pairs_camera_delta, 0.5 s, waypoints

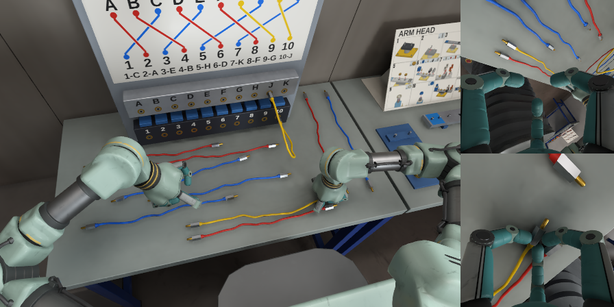R 296 150 932, 10 52 85, 40 76 -51, 14, tips 0 -17 133, 13 9 131, -10 7 132. L -107 103 732, 40 37 84, 10 -93 36, 42, tips 0 29 133, 25 -14 132, -25 -15 133. Base. Camera 1698, 3 -57 -82

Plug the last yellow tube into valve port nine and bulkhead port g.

R: position x=-5 y=-31 z=-46 rotation rx=+2.8 ry=+0.0 rz=+1.3 grip=-14 thumb thumb_x=+0 thumb_y=+5 thumb_z=-3 index index_x=-3 index_y=-3 index_z=-2 middle middle_x=+5 middle_y=-4 middle_z=-3 | L: position x=+0 y=+0 z=+0 grip=+1 thumb thumb_x=+0 thumb_y=+0 thumb_z=+0 index index_x=+0 index_y=+0 index_z=+0 middle middle_x=+0 middle_y=+0 middle_z=+0 | base forward=+0 left=+0 turn_left=+0.0
